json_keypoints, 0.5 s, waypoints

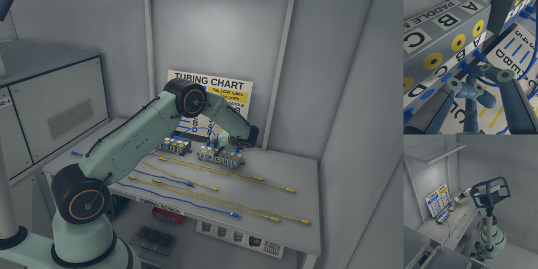R 594 -217 73, 57 59 -57, 42 38 82, 17, tips 0 28 103, 9 5 143, -9 6 144. Base. Camera -447 -423 712, 84 23 -49, 28 -96 4
{"arm": {"points": [525.0, -288.3, 141.1, 585.9, -224.4, 57.7, 601.4, -210.3, 87.8], "thumb": [0.0, 28.3, 102.5], "index": [8.9, 4.5, 143.4], "middle": [-9.0, 5.9, 144.1]}, "base": [0.0, 0.0, 0.000]}

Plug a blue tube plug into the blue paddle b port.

{"arm": {"points": [526.9, -287.3, 139.2, 590.6, -220.8, 61.4, 600.0, -212.3, 79.5], "thumb": [0.0, 28.4, 102.4], "index": [-4.3, -0.7, 135.8], "middle": [3.4, 0.2, 137.2]}, "base": [-0.1, 0.1, 0.000]}
